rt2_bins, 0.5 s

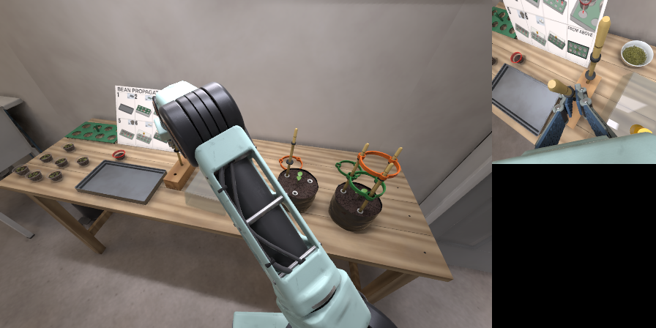R 659 443 177, 47 26 -84, 49 -87 0, 8. Base. Camera 3 137 690, 73 2 -69, 2 -100 0

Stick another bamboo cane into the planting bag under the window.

0 128 128 189 128 128 128 254 128 128 128
